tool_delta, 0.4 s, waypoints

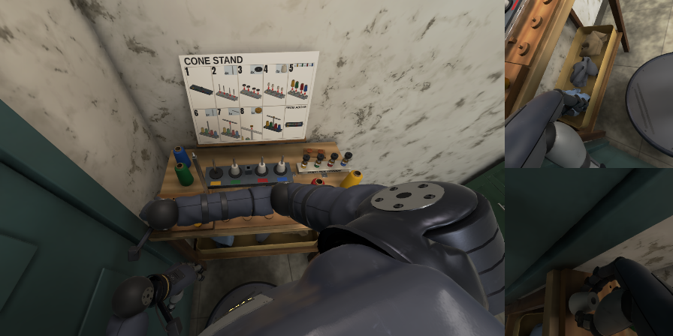R -296 611 246, 6 99 13, -90 0 44, 24, tips 15 27 124, 23 66 126, 7 65 126, -10 40 64, -21 39 57. L -199 683 56, -14 96 -24, -58 -28 -77, 96, tips 15 12 123, 21 -106 124, 4 -106 125, -13 -107 122, -28 -104 102. Base. Head -33 52. Camera 661, 0 79 61, 100 0 0

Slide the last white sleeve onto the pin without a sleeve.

R455526442500500501486t501508498i499496499m500495499r500500495l501501497 L500500500501500499500 B500500500 E501500
